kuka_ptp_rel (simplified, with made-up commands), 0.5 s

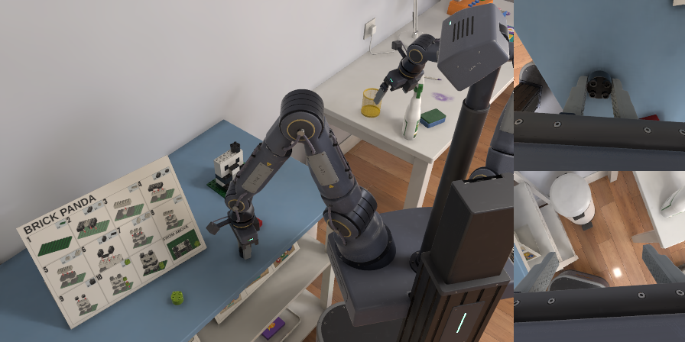R joints -11 22 16 96 -32 53 20, 509 -82 219, 37 13 -92, 33 -95 -1, 110. L joints 43 4 -31 128 -7 30 36, 136 475 20, 0 0 -100, 97 23 -1, 30. Torso joints 414. Base. Camera -792 570 1193, 72 -11 -68, -18 -98 -3

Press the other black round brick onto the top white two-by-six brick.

L: PTP_REL {A1 -5.93, A2 -9.71, A3 5.08, A4 -2.50, A5 -9.73, A6 12.92, A7 3.92}
L: GRIP(0.0)
